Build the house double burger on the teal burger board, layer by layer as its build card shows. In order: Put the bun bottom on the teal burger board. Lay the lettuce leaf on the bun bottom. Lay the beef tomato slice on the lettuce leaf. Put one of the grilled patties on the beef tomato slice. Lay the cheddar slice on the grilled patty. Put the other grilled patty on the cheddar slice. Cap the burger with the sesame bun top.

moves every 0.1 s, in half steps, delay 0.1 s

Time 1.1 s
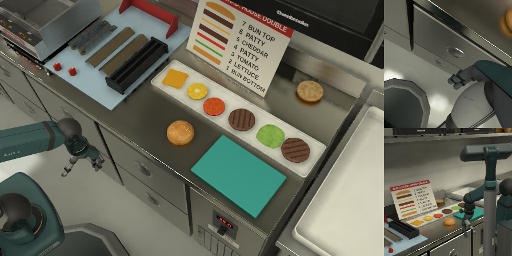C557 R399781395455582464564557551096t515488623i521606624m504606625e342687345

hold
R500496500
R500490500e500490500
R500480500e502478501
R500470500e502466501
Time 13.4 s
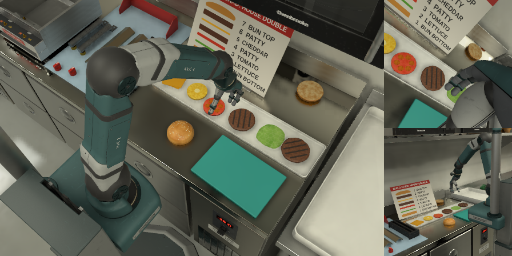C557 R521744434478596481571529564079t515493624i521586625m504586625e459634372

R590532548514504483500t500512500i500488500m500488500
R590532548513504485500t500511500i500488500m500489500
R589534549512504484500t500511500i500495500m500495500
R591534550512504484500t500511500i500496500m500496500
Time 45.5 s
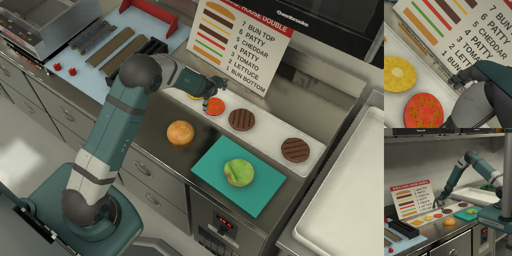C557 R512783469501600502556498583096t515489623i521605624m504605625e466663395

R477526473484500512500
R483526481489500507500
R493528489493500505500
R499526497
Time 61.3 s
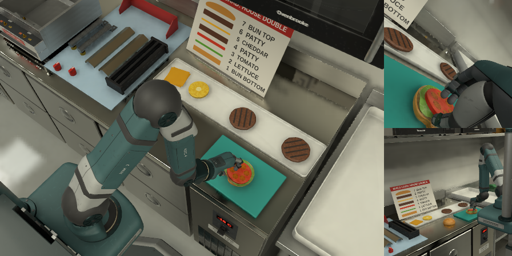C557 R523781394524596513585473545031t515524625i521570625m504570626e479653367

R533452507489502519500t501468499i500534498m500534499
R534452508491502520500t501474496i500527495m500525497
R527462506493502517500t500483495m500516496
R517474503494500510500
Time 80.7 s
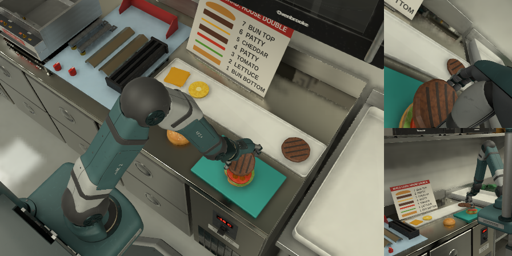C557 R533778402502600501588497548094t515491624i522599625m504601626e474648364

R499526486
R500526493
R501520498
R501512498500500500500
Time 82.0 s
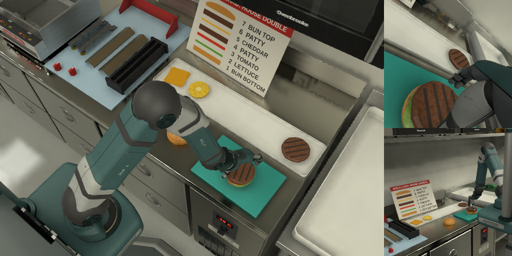C557 R533785397502600501589497545096t515485621i521608623m504610623e479652365

hold
hold
hold
hold
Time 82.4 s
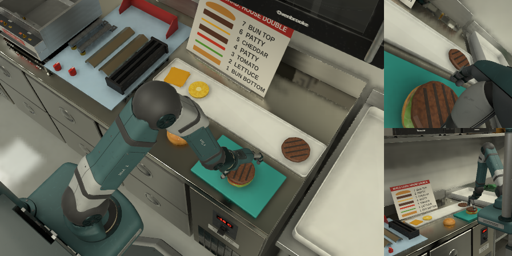C557 R533785397502600501589497545096t515482620i521612621m504613621e479652365

hold
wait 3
R500494500
R500480500
R498464499
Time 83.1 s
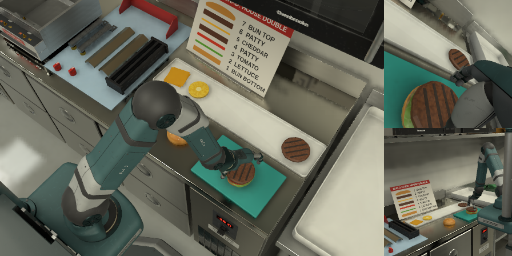C557 R533785397502600501589497545096t515481619i521612621m504613621e478651365

R497448498499500502500
R498440499
R501442498
R501452498
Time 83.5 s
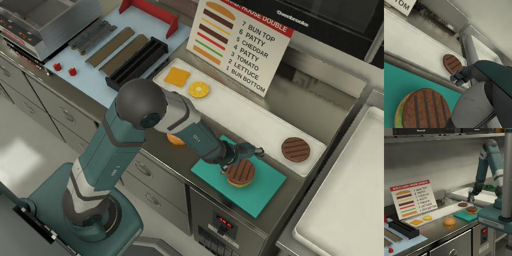C557 R533774397502600501589498545096t515481619i521612621m504613621e470645361

R500466500
R500480500
R500492500
hold
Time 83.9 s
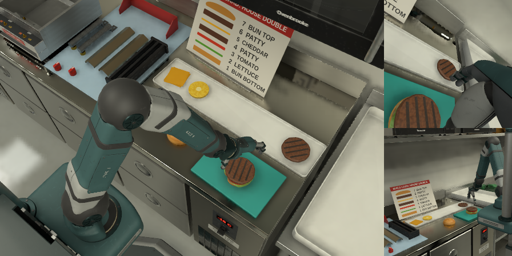C557 R533767397502600501589498545096t515481619i521612621m504613621e465641358

hold
Rt500501500m500499500
Rt500502501i498498501m500483501
Rt500504502i496496502m500452491
Rt500506503i495494503m501440468
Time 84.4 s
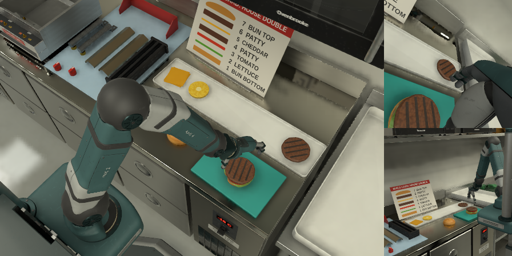C557 R533766397502600501589498545096t515482620i520611621m504602622e464641358

Rm502453455
Rm502478464
hold
Rm500498494
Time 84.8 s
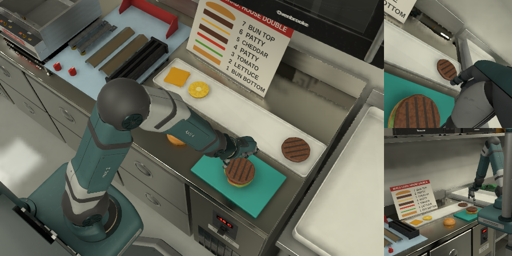C557 R533766397502600501589498545073t515488623i516606624m506545578e464641358

hold
Rt500502501i500499501m500500499
R497500510500498500500t500516501i499488502
R489502523500494500500t500517499
R479506544500488500500i499485496
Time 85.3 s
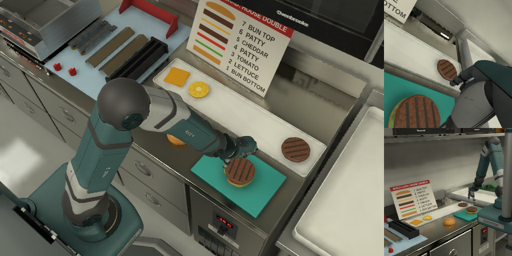C557 R532766397502600501589498546066t515492624i515602625m506544574e464641358

R471508562499484502500t500508493i500488492
R464508578499480502500t501511486i501487483
R457510591500478500500t501510486i502489486
R454512596502476501500t500506495i500498499
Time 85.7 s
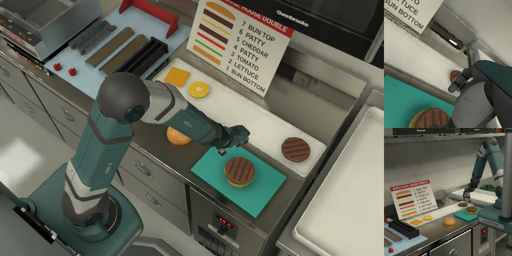C557 R526768409501600500583499556038t515510617i515582616m506544574e464642363

R453512597502476501500t500508496i501494497m500500498
R453510597502478501500t500504497i499502503m500499500
R452510599502478501500t501508495i501495500m500500498
R452510599500478500500t501511496i501491500m500500497
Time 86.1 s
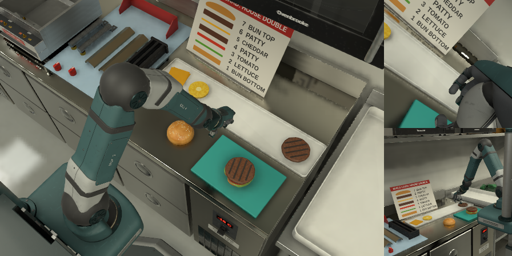C557 R517770430501600500572499570024t516520608i516575610m506544573e463645373

R452512599500478500500t501512496i502487494m500500497
R453512597502480501500m500500497
R451510596502482501500t499489502i499508498m500500504
R451510596502482501500t499486503
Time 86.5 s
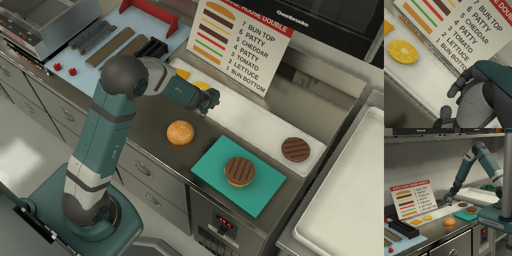C557 R507773450500600500560500580007t517532603i518564607m506543570e461650383

R451512596500482500500m500500504
R451512596500482500500
R452510595502484501500
R452510595503484499500
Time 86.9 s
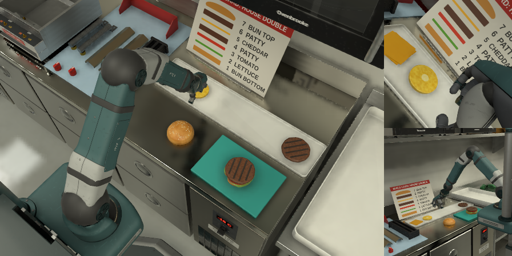C557 R496775471500600499548500588026t516519606i516575608m506543574e458656393

R454510596503484499500
R454512596500486500500
R453512593500488500500
R457510586502488501500
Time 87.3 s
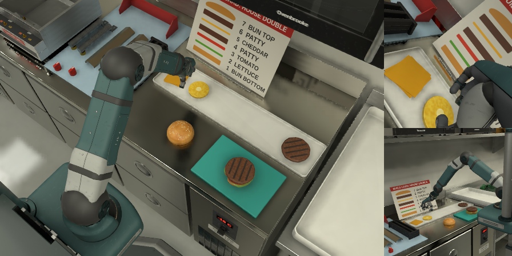C557 R486778492500600499537500593026t516518606i516575608m506543574e455665404

R464508574502490501500
R471506557502492501500
R480504539
R487502522503498499500
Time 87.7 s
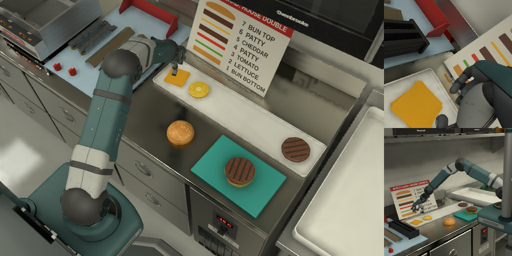C557 R478780508500600499530501595026t516518606i516575608m506543574e451675411

hold
hold
R500502500500500500500i500502500
R498512496t500498500
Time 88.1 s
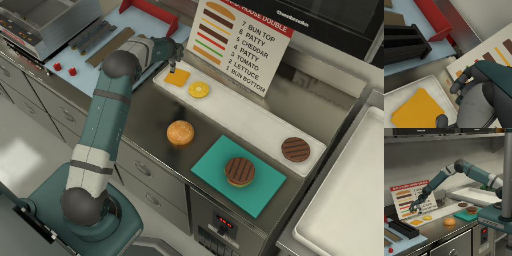C557 R477780511500600500529500596026t516518606i516575608m506543574e451677413

R495524493
R491540488
R488552484
R490552485497498501500
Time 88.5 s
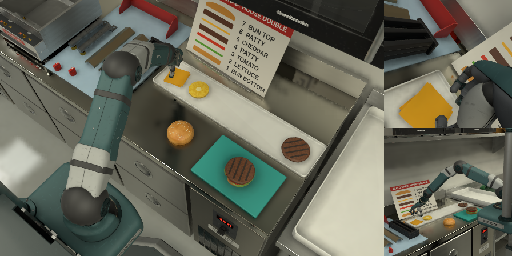C557 R475787509500600500529500596029t516517607i516577608m506543574e451679414

R492548486
R495538493
R498530496
R498524499
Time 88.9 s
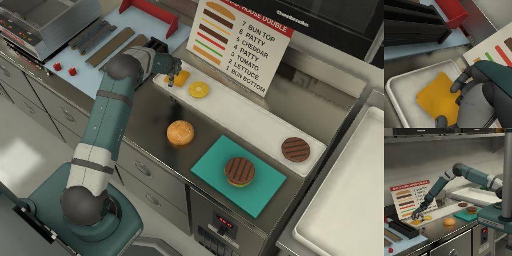C557 R474797506500600499528501596029t516517607i516577608m506543574e451684416

R500520500
R500512500
hold
hold
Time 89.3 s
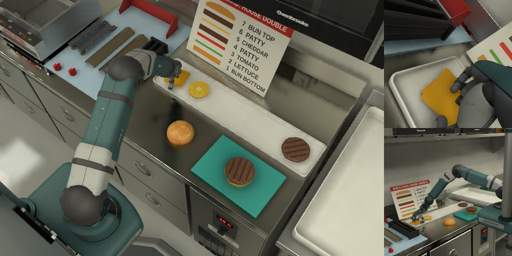C557 R474800506500600499528501596028t516517607i516576607m506543574e451686417

R501504498503500499500i500501501
R501504498505500499500t500505500i500496501
hold
R500504500i500495501
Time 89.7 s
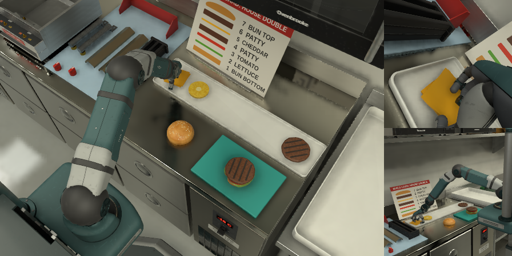C557 R474800506501600502528498596027t516517607i516576607m506543574e451686417

Rt501503500i500499500
Ri500501500
hold
hold
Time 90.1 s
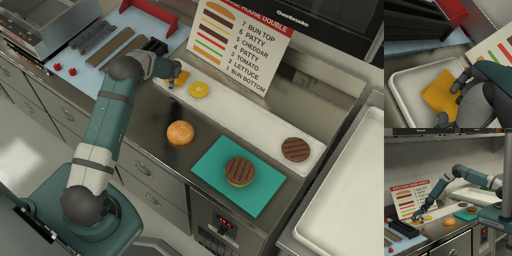C557 R474800507501600502528498596022t517522607i516575607m506543574e451686417

Rt500503500
hold
hold
Rt501502500
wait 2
Rt499499499i500498500m500500499
Rt500502498i501495499m500500497
Rt500505498i501493499
Ri501493499m500500497
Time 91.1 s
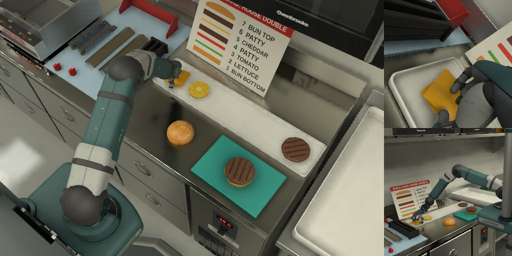C557 R474800507501600502528498596019t517525606i517574607m506543573e451686417

Rt500504499m500500497
R502502501t500503499i500496499m500500497
R501502503t500503500i500496500m500500497
R501502503t501503500m500500497
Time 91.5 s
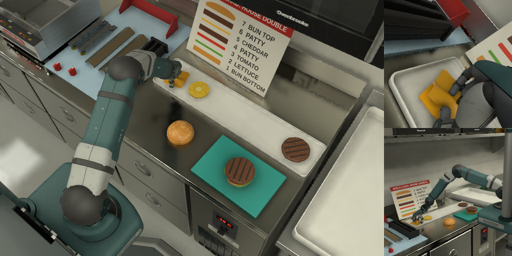C557 R474800507501600502528498596010t517531604i517568606m506544569e451686417

R501500503t501503500i501496500m500500497
R501502503t501503499i501496499m500500497
R502502504t500503499i500496499m500500497
R502500504t500503499i500496500m500501498
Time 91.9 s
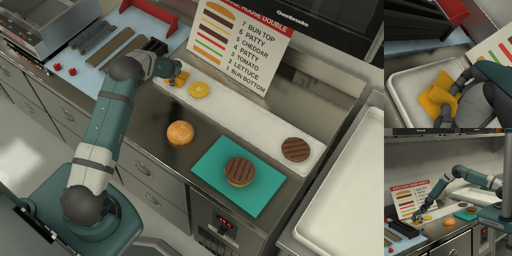C557 R474800508500600502528498596005t518534604i518564605m506544566e451687417

R501500503t500503499m500501498
R501500503t500503499i500497500m500501499
R501500503t500503500i500497500
R501500505t500503500i500497500
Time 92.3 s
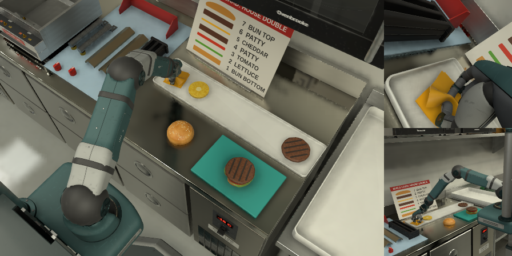C557 R474800508500600502528498596000t518538603i518560605m506545563e451688417

Rt500503500i500497500
R501502503t500503500i500497500
R501502503t500503499
Rt500504499i500497499
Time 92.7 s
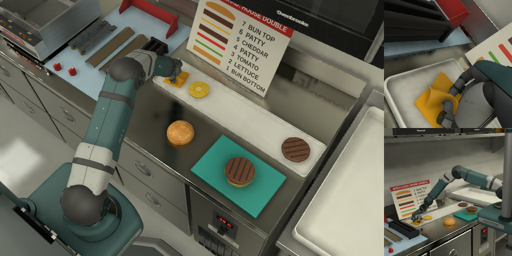C557 R474800509500600502528498596000t518540604i519557605m506545563e451688417

Ri500497499
Ri501496499
hold
R500500500t501504499
R500498500
R500496500
R500492500t500505498i500495498
